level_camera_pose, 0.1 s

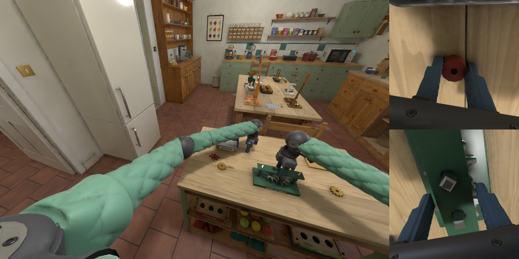R 452 592 445, 1 100 0, -30 0 -96, 53. L 383 686 695, 0 100 0, 53 0 85, 28. Base. Camera 1499, 0 58 81, 100 1 0
R613648361501600500470500404053 L596671424500600500553500585028 B500500500

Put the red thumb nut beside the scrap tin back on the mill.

R613647361 L596671424500600500553500585000
